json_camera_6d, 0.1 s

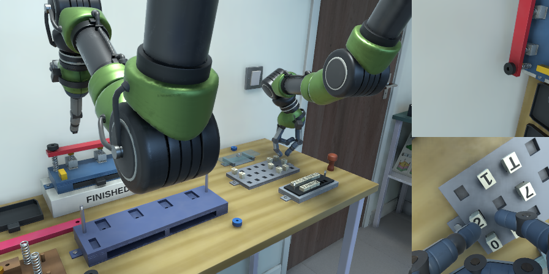R 268 49 1098, -10 95 29, -98 -5 -17, 0, tips 0 -8 145, 12 22 146, -12 -22 98. L -315 -91 736, -49 28 82, 30 94 -14, 126, tips 0 75 145, 12 -74 147, -12 -74 147. Base. Camera 471, 2 -94 -34
{"right": {"position": [0.268, 0.049, 1.098], "rotation": [0.148, 0.298, -0.943, -0.984, -0.055, -0.172], "gripper": 0.000, "thumb": [0.000, -0.008, 0.145], "index": [0.012, 0.022, 0.146], "middle": [-0.012, -0.022, 0.098]}, "left": {"position": [-0.315, -0.091, 0.736], "rotation": [0.816, -0.177, 0.549, 0.301, 0.943, -0.142], "gripper": 0.126, "thumb": [0.000, 0.075, 0.145], "index": [0.012, -0.074, 0.147], "middle": [-0.012, -0.074, 0.147]}, "base": [0.000, 0.000, 0.000]}

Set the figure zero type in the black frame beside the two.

{"right": {"position": [0.253, 0.044, 1.132], "rotation": [0.158, 0.305, -0.939, -0.984, -0.028, -0.175], "gripper": 0.000, "thumb": [0.000, -0.007, 0.144], "index": [0.012, 0.021, 0.146], "middle": [-0.012, -0.022, 0.098]}, "left": {"position": [-0.315, -0.091, 0.736], "rotation": [0.817, -0.178, 0.549, 0.301, 0.943, -0.142], "gripper": 0.126, "thumb": [0.000, 0.075, 0.145], "index": [0.012, -0.074, 0.147], "middle": [-0.012, -0.074, 0.147]}, "base": [0.000, 0.000, 0.000]}
